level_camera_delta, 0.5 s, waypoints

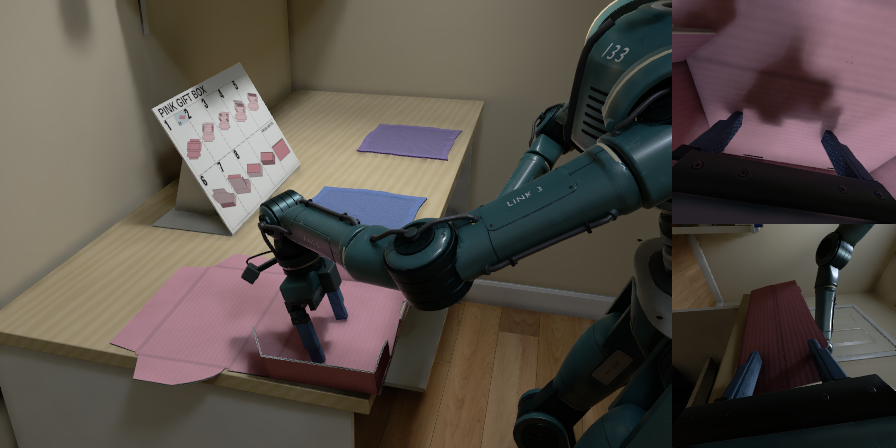R 143 572 994, -65 -10 -76, 19 -98 -3, 66. L -24 624 885, 29 95 -9, 30 0 96, 110. Base. Camera 1441, -1 44 90, 100 2 0

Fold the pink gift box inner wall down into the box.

R494492502496503486509 L501511498500501499501 B500500500
